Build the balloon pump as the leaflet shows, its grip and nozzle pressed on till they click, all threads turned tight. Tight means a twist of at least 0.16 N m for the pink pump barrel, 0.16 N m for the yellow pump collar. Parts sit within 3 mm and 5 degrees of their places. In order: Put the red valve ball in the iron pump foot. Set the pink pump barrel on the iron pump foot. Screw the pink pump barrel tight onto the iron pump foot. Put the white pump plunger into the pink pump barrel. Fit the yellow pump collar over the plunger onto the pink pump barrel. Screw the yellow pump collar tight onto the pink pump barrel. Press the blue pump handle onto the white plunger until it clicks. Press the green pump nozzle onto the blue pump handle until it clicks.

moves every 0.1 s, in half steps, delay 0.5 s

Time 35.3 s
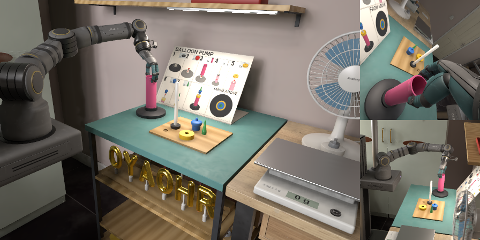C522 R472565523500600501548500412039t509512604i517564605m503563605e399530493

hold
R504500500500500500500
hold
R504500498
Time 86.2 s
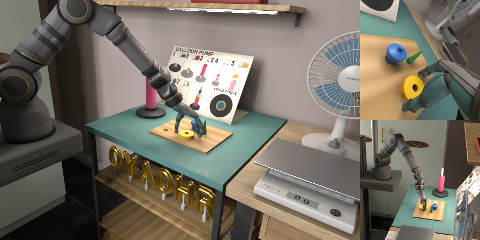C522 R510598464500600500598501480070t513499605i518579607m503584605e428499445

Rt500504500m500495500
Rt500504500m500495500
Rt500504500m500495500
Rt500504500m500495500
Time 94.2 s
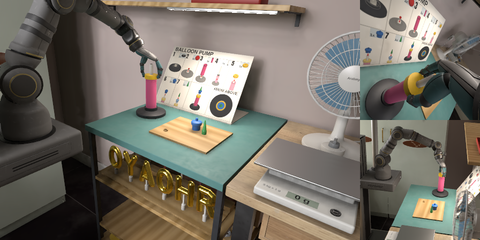C522 R470561523500600500599500490049t512512604i518575607m503573605e411492455

R506502496498596500500
R506502494498590500500
R506502494498578500500
R504502494498552500500
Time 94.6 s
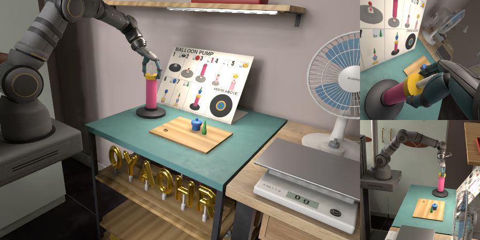C522 R471561523499600501586501450049t512511604i518574608m503571605e414498463

hold
R504500492t504521496i499498500
hold
hold
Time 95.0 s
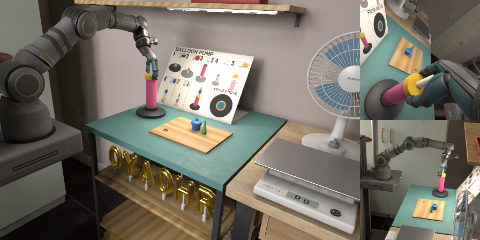C522 R471561523499600500547501412049t512511604i518574608m503572605e419511475

R502498498500500500500
hold
Rt502522496
hold
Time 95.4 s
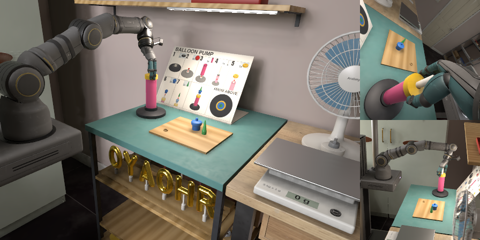C522 R471561523499600500532500405049t512511604i517573608m503571605e421520480

R502500498500500500500
hold
hold
hold
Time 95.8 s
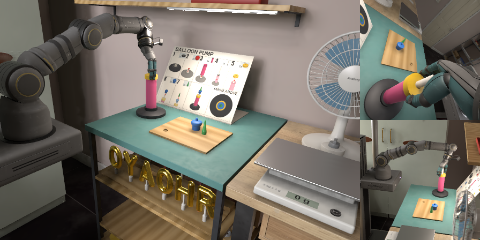C522 R471561524499600500532500405048t513512604i517574608m503572605e421520480

Rt501519497
R506500494500498500500t501509499i500498500m500495500
R508500490500492498500t500499500i500501500m500500501
R508500492500478498500m500501500
R506500494500458498500t500499500i500502500m500502500
R504500496500426500500i500503500m500503500
R502500498500398500500t501500500m500504500
R500498498500378500500t499501500i500501500
R500498498500370500500i500498501
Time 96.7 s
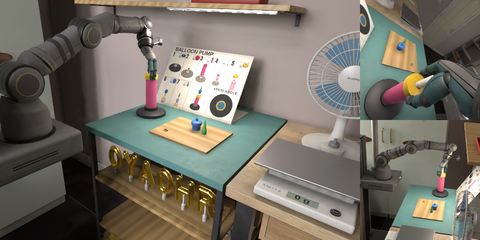C522 R471561523500600500535500406052t513509605i517575608m503572606e421519479

R500498498500368500500i500497501
R498500498500368500500t497503500i500496500
R498500498500368500500i500496500
R498500498500370500500t497504500i500496499
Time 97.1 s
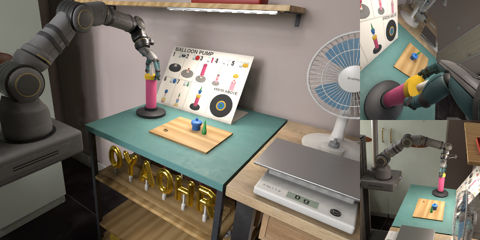C522 R472561523500600500573500431058t515506605i517578607m503576606e417506472

R500500498502374500500t497504500i500501499e511484434
R500498498502380500500t498505500i500502498
R502498498502382500500i500502497
R502498500502380500500i500499496
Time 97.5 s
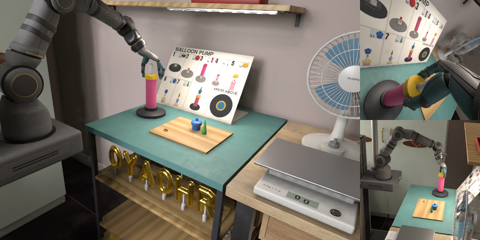C522 R472561524499600500600501503057t515505605i517573608m503577606e410493456

R502496502504374500500i500499496
R502492500506370502500i500499498
R504492500506368502500t500503500
R504494498504368502500t501503499i500499502
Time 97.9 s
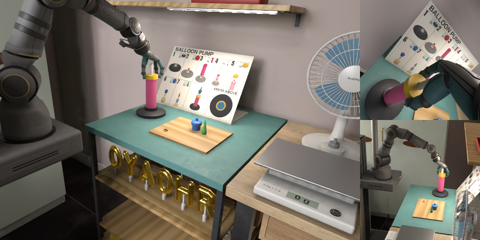C522 R471562523499600498571502571054t512507605i517572608m503577606e411489444

R502498498504370502500i500499503
R500500498502370500500
R500502498502380500500t501502500i500496502
R502502498500396500500
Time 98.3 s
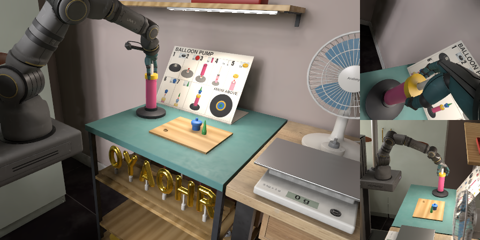C522 R471561523500600498503502600054t512507605i517571604m503577606e427496435

R500502498498418502500i500496501
R498502498498450500500t501501501i500497500
R496500498498476500500t501500501
hold
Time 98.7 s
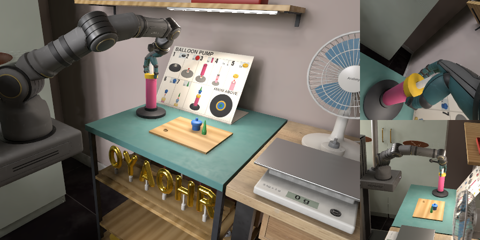C522 R471561523501600500431500573053t513509604i517573606m503577606e443514441

R500500498t500501500
Rt500501500
R500500500500502500500t499499500i500511499m500496500
R500500500500504500500i500512498m500495500
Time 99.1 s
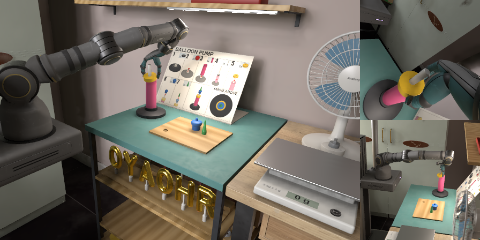C522 R471561523500600500406500535052t513509604i517570607m503577606e442528462

R500498500500506500500
R500498500500506500500i500505499m500495500
R500498500500506500500t500499500m500495500
R502500500500506500500m500495500
R500500500500506500500m500494500
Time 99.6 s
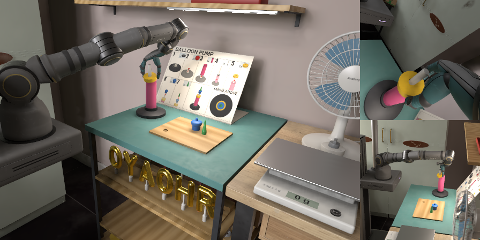C522 R471561523500600500406500534053t513508605i517572607m503576606e442529464

R500500500500508500500t500499500i500501500m500494500
R500498500500512500500m500494500
R500498498500522500500m500494500
R500498500500536500500t500499500m500494500
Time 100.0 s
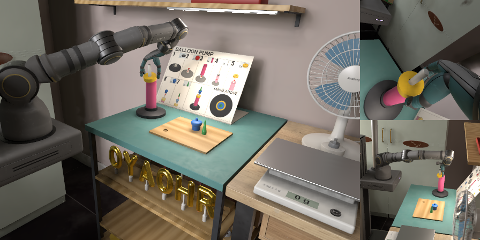C522 R471561523500600500407500537056t513507605i517583605m503570606e442528461

R502500500500560500500t500505500i500497501m500497499e507456412
R502500500500586500500t501513499i500491501m500495497
R502500500500608500500t501521498i500486502m500493497
R500500500500624500500
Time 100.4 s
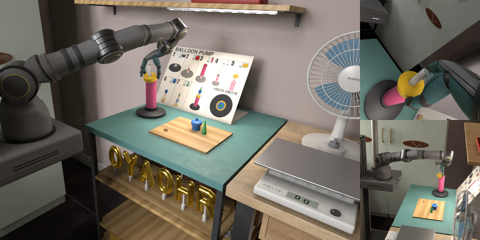C522 R471561523500600500409500542054t513506605i517584606m503563606e443526459

R498502500500630500500t502517497i500490500m501489498
R496502502500634500500t505517496i500492498m501491498
R494506504500634500500t506515497i500493498m500493499
R496508504500632500500t507518496i500489497m500492499
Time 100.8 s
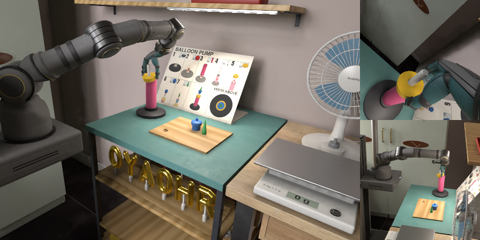C522 R471561523500600499427501568050t512508605i517581606m503562606e444519446

R496508504500626500500t508517497m500491500
R496506502500622500500t511513498i500495499m500492500
R496502502502594498500t510512498i500495499m500492499
R496502506500556498500t510512497i499492499m500494499
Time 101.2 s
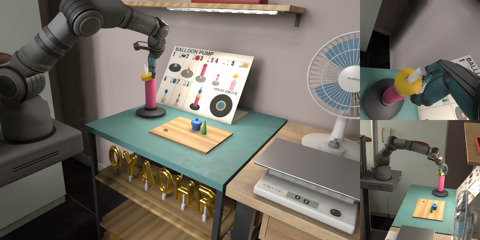C522 R472561523500600499494501600027t507520603i518567607m504552603e433501434

R496502508500522498500t509513497m500494499
Rt509513496i499492498m501494498
Rt509513496i500493498m501494498
Rt509514496m501494498
